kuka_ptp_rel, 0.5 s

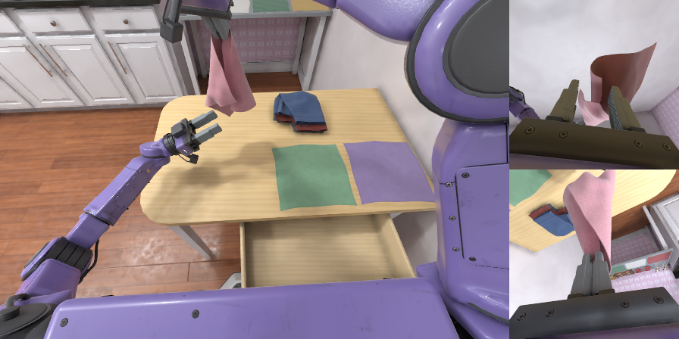R joints 141 -10 56 57 -31 -95 100, 595 40 1220, 55 -17 -82, 31 95 1, 5. L joints 29 37 140 84 148 62 54, 566 91 988, 24 -90 36, 97 26 0, 46. Torso joints 731. Base. Head -3 58. Camera 119 -4 1432, 53 -3 -85, -5 -100 0

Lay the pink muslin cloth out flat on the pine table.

R: GRIP(2.1)
L: PTP_REL {A1 3.23, A2 -3.57, A3 -1.83, A4 -0.67, A5 -0.52, A6 -4.22, A7 2.58}
